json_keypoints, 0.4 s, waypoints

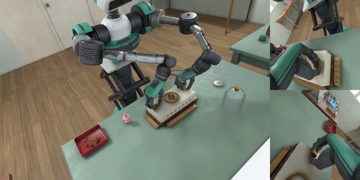R 516 -104 92, 0 -1 -100, 3 -100 1, 20, tips 16 28 124, 23 64 125, 6 62 124, -11 43 56, -22 42 51. L 516 91 92, -1 0 -100, 85 53 -1, 19, tips 14 -26 124, 24 -61 126, 6 -60 125, -10 -43 56, -22 -41 51. Base. Camera 966 -426 674, -68 35 -64, 56 81 -16
{"right": {"points": [516.6, -102.8, 211.7, 515.4, -83.7, 91.6, 516.7, -123.3, 91.9], "thumb": [15.6, 28.3, 124.2], "index": [23.0, 63.6, 124.9], "middle": [5.7, 62.0, 124.4], "ring": [-10.6, 43.1, 56.1], "little": [-22.3, 41.7, 50.6]}, "left": {"points": [516.8, 91.1, 212.0, 532.8, 101.4, 91.9, 499.5, 80.4, 92.1], "thumb": [14.0, -26.2, 124.5], "index": [24.0, -60.9, 126.4], "middle": [6.5, -60.4, 124.8], "ring": [-10.2, -43.3, 56.0], "little": [-21.9, -41.5, 51.1]}, "base": [0.0, 0.0, 0.000]}

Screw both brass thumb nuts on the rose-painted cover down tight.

{"right": {"points": [517.4, -103.9, 212.6, 505.6, -86.5, 92.5, 529.0, -122.9, 92.7], "thumb": [16.6, 27.2, 124.3], "index": [23.0, 65.4, 124.8], "middle": [5.7, 64.9, 124.3], "ring": [-10.8, 43.3, 56.0], "little": [-21.7, 41.9, 51.3]}, "left": {"points": [517.3, 90.5, 212.0, 528.5, 112.8, 92.0, 506.1, 68.3, 92.0], "thumb": [14.9, -22.2, 124.4], "index": [23.3, -67.9, 125.9], "middle": [6.5, -67.1, 124.9], "ring": [-10.2, -42.8, 58.0], "little": [-21.9, -40.4, 53.6]}}
